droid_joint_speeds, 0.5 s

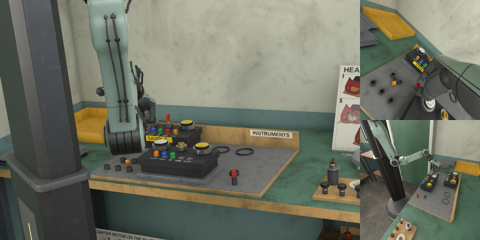R joints -62 5 106 -11 -75 18, 345 460 136, 0 1 -100, 72 69 1, 1, tips 20 41 148, 21 70 150, 8 53 78, -13 49 70. Torso joints 815. Base. Camera -476 -1279 747, 47 83 -29, 85 -51 -9

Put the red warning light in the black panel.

[0.07, -0.22, 0.33, -0.53, -0.44, 0.88, 1.00, 0.000, 0.000, 0.000, 0.000, 0.000, 0.000, 0.000, 0.002, -0.003, -0.002, 0.006, -0.006, 0.000, 0.000, 0.000, 0.000]
